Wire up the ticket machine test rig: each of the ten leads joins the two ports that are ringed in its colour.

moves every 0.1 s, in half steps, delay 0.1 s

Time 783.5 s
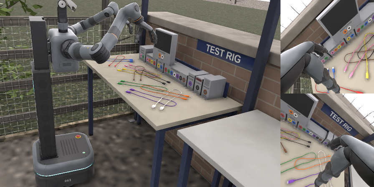C525 R517597659500600500592500539096t517487622i529606624m506607625r482607621e455601586 L478611786500600500408500462096t517513622i529394623m506393625r482393621e385610812

hold
R500496500 L500496500
R500484500e500484500 L500484500e500484500
R500468500e498466498 L500468500e500468500
R498456500e500456500 L498456500e500456500
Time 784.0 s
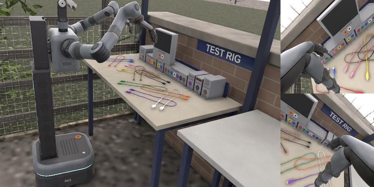C525 R517595659500600500592500539096t517487622i529606624m506607625r482607621e455600587 L478609786500600500408500462096t517513622i529394623m506393625r482393621e385609812

R498448500e504456504 L498448498e504452500
R500450500e506458505 L500450500e504456498
R500454500e502458502 L500456500e502458500
R500460500e500460500 L500460500e500460500
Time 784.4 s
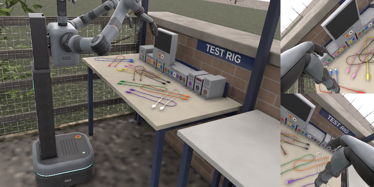C525 R517584659500600500592500539096t517487622i529606624m506607625r482607621e456591587 L478598786500600500408500462096t517513622i529394623m506393625r482393621e385599812

R500460500e500462500 L500460500e500460500
R500464500e500462500 L500464500e500462500
R500462500e500462500 L500462500e498462500
R500466500e498464498 L500466500e498464500
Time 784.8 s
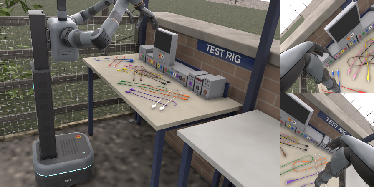C525 R517575659500600500592500539096t517487622i529606624m506607625r482607621e456582587 L478589786500600500408500462096t517513622i529394623m506393625r482393621e385590812

R500472500e494464495 L500472500e496466502
R498482500e493472493 L500482500e496476502
R498494500
hold
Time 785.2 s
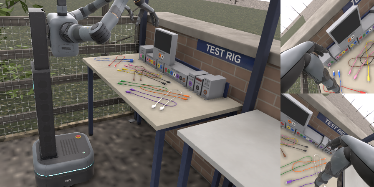C525 R517570659500600500592500539096t517487622i529606623m506607625r482607621e455574586 L478584786500600500408500462096t517513622i529394623m506393625r482393621e385583812

L500500500
hold
hold
Lm500501500
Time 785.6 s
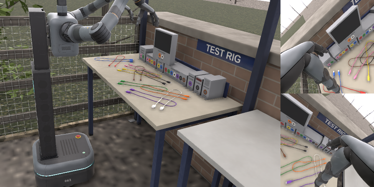C525 R517570659500600500592500539096t517487622i529606623m506607625r482607621e455574587 L478584786500600500408500462096t517513622i529394623m506393625r482393621e385583812

Lm500515500r501508501
Lm500547486r503537497
Li500501500m500555466r505562472
Lm500541455r504554453
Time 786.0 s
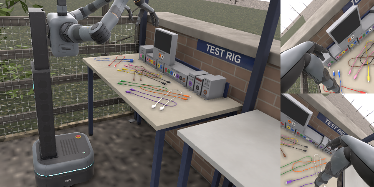C525 R517570659500600500592500539096t517487622i529606623m506607625r482607621e455574587 L478584786500600500408500462086t517513622i529394624m506428618r484419621e385583812

Lm500518465r501527452
Lm500505483
Lr500500490
Lr500499497
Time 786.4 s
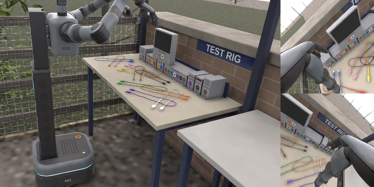C525 R517570659500600500592500539096t517487622i529606623m506607625r482607621e455574587 L478584786500600500408500462071t517513622i529395624m506456576r487460568e385583812

Rm500499500
Rm500485500r501492501
Rm500453486r503463497
Ri500499500m500445466r505438472
Rm500459455r504447451
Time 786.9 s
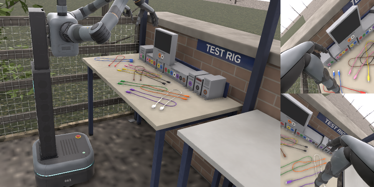C525 R517570659500600500592500539085t517487622i529606624m506572618r484581621e455574587 L478584786500600500408500462071t517513622i529395624m506456575r487459567e385583812

Rm500482465r501474456
Rm500495483r500494476
hold
Rr500500494
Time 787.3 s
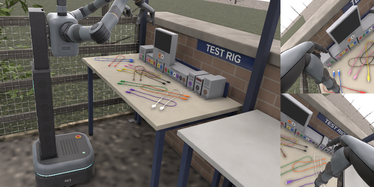C525 R517570659500600500592500539071t517487622i529605624m506544576r487540573e455574587 L478584786500600500408500462071t517513622i529395624m506456575r487459567e385583812

hold
L504496500500500496500
L512490499503500492500
L520484500505502487500
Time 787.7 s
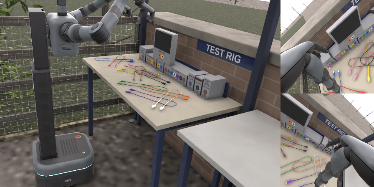C525 R517570659500600500592500539071t517487622i529605624m506544575r487540567e455574587 L478583786502600500408502462071t517513622i529395624m506456575r487459567e385583812

L528478499508504481500
L535470496511504477500e502496500
L539460494513504471500e504492498
L543450491516506466500e506498499
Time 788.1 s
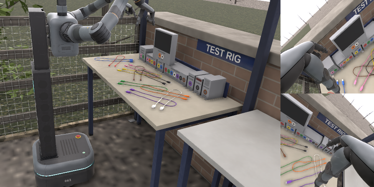C525 R517570659500600500592500539071t517487622i529605624m506544575r487540567e455574587 L486577785517598507408519465071t517513622i529395624m506456575r487459567e386582811

L546442485518510460500e508498497
L545432479523514456500e504496498
L541426472527518455500e506494497
L538422466533522453500e502492498
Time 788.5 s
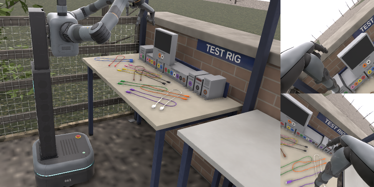C525 R517570659500600500592500539071t517487622i529605624m506544575r487540567e455574587 L497563782547586519416550478071t517513622i529395623m506456575r487459567e388581811

L532426461541526454500e494490501
L524444460551528457500e488494503
L516466466560528464500e477492506
L509492471565530473500e467492508
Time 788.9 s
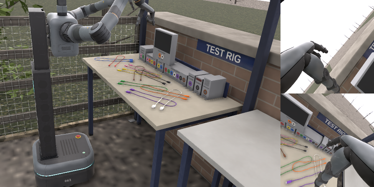C525 R517570659500600500592500539071t517487622i529605624m506544575r487540567e455574587 L504548774576557531436576515071t517513622i529395623m506456575r487459567e386579811

L501510470566532481500e459488510
L492524461564536485500e457486507
L483534450562542489500e459488506
L476550443561544495500e461484504
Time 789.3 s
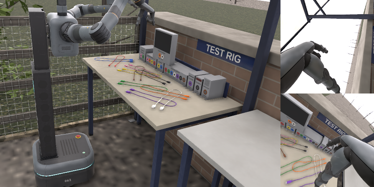C525 R517570659500600500592500539071t517487622i529605624m506544575r487540567e455574587 L504550766590529532457563565071t517513622i529395623m506456575r487459567e377576813

L466570444560546503500e462482502
L457592451561546511500
L448614464560546519500e462484500
L435632483560546525500
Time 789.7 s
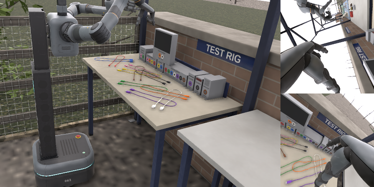C525 R517570659500600500592500539071t517487622i529605624m506544575r487540567e455574586 L496566753597521510485524596071t517513622i529395623m506456575r487459567e369572813

L425648506561542535500
L413650523558540541500
L403648542556536544500
L393644561555532550500
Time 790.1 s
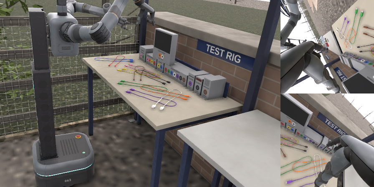C525 R517570659500600500592500539071t517487622i529605624m506544575r487540567e455574586 L478599754590544495515480597071t517513622i529395623m506456575r487459567e360569812

L383634576552526554500
L376620587548522556500
L371602593544518557500
L369582594542514559500
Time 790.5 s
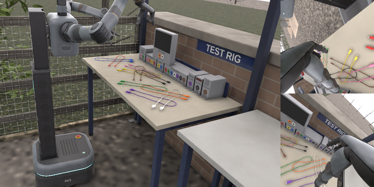C525 R517570659500600500592500539071t517487622i529605624m506544575r487540567e455574586 L452628771566575502546458578071t517513622i529395623m506456575r487459567e351567810

L371562595538512556500
L374546589534508556500
L378530581530504554500
L389516572529502549500
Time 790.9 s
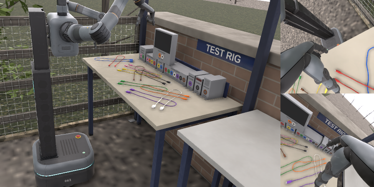C525 R517570659500600500592500539071t517487622i529605624m506544575r487540567e455574586 L422641791532593521569462562071t517513622i529395623m506456575r487459567e345566808

L399506563525500545500
L410498554522500541500
L421494544518498536500
L436492535515498530500
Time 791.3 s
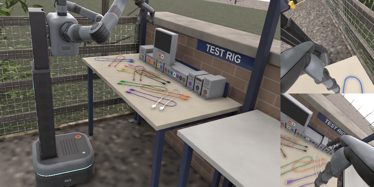C525 R517570659500600500592500539071t517487622i529605624m506544575r487540567e455574586 L400642805503593537579476556071t517513622i529395623m506456575r487459567e341565806

L449492529512498523500
L460492520508498519500
L473494511507498513500
L487496507503498506500
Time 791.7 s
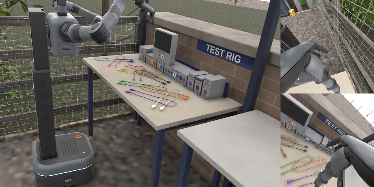C525 R517570659500600500592500539071t517487622i529605624m506544575r487540567e455574586 L390640810489589543582484555071t517513622i529395623m506456575r487459567e339565806

L496498502
hold
hold
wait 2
R504498502502500498500
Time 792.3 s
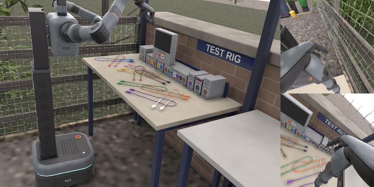C525 R517570659500600500592500539071t517487622i529605624m506544575r487540567e455574586 L388639811486588544582485556071t517513622i529395623m506456575r487459567e339565805

R507496509505500494500
R509492513507498491500
R512490517509498487500e492496495
R516486522512498485500e491494493 L500500500
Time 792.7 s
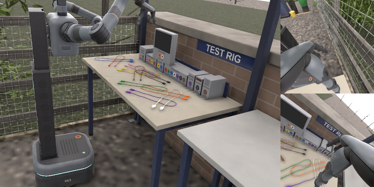C525 R519569662507600505592492539071t517487622i529605624m506544575r487540567e455574586 L388640811486588544582485556071t517513622i529395623m506456575r487459567e339565805

R517480526514496481500e491496493
R521476530517494476500e489494493
R525472533517494472500e490494495
R524464535517492470500e492496495
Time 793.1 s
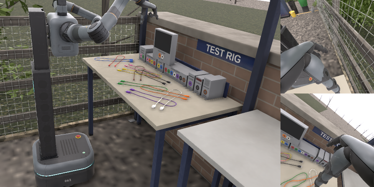C525 R524564668521597515588475541071t517487622i529605624m506544575r487540567e453573585 L388640811486588544582485556071t517513622i529395623m506456575r487459567e339565805

R524458537516490464500e491498493
R526452537515488457500e489494493
R524446537511484453500e489490495
R520442536508480447500e489490495
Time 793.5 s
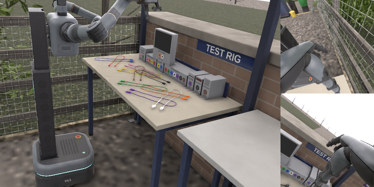C525 R531552678549582529569443544071t517487622i529605624m506544575r487540567e451572584 L388640811486588544582485556071t517513622i529395623m506456575r487459567e339565805

R512444540502478442500e490492495
R499448544495474437500e490486497
R485458549487470436500e490486497
R468476553479464435500e490490497
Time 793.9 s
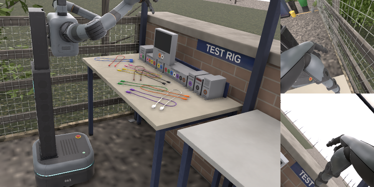C525 R532540688574555539528423557071t517487622i529605624m506544575r487540567e449569583 L388639811486588544582485556071t517513622i529395623m506456575r487459567e339565805

R454498555473458437500e490490497
R440526556464454442500e490494495
R430558553458452447500e492494497
R425588542451448452500e492494497
